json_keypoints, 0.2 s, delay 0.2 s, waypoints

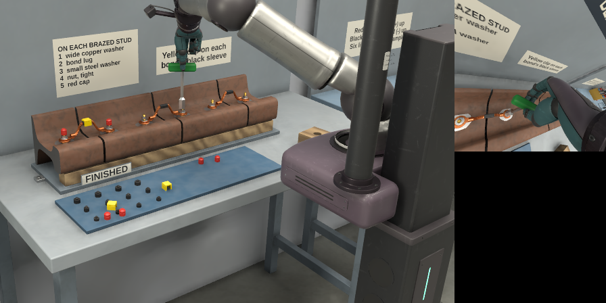R 684 59 1045, 0 -1 -100, 84 -55 0, 14, tips 14 33 124, 23 61 125, 8 63 125, -10 43 56, -22 42 51. Base. Camera -711 1003 1539, 71 -57 -41, -61 -79 4
{"arm": {"points": [684.2, 60.1, 1164.5, 669.9, 68.5, 1044.5, 698.3, 49.9, 1044.6], "thumb": [14.5, 33.2, 123.5], "index": [23.0, 61.5, 125.0], "middle": [7.7, 62.8, 125.1], "ring": [-10.1, 43.2, 55.9], "little": [-21.8, 41.9, 50.9]}, "base": [0.0, 0.0, 0.000]}

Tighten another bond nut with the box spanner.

{"arm": {"points": [684.0, 59.6, 1166.1, 673.6, 59.6, 1046.1, 693.6, 57.8, 1046.1], "thumb": [19.4, 62.2, 111.5], "index": [21.0, 46.5, 119.9], "middle": [5.7, 48.2, 118.7], "ring": [-10.2, 43.1, 55.5], "little": [-21.1, 40.8, 52.0]}, "base": [-0.6, -0.3, 0.000]}
